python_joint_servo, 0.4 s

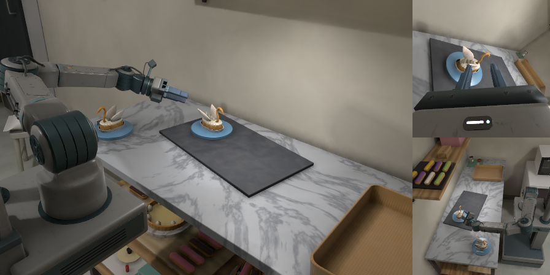R joints -84 83 -77 96 5 37 46, 618 189 970, 63 -71 -30, -40 -63 67, 39. Torso joints 531. Base. Camera -248 -661 1454, 67 57 -47, 66 -75 2
arm.servo_j([-1.468, 1.449, -1.336, 1.675, 0.088, 0.642, 0.798])
arm.gripper.move(0.039)
torso.move(0.531)
base.move(0.000, 0.000, 0.000)

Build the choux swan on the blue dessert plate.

arm.servo_j([-1.504, 1.403, -1.361, 1.682, 0.068, 0.682, 0.774])
